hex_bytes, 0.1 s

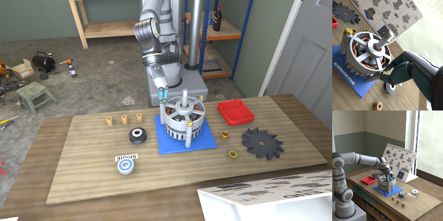R -19 398 498, 0 100 3, 27 3 -96, 1, tips 13 29 104, 13 50 105, 6 37 54. Base. Camera 527, -1 67 74, 100 1 0

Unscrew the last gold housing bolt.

800800800802801534FFF800800800800800800800800800800800800
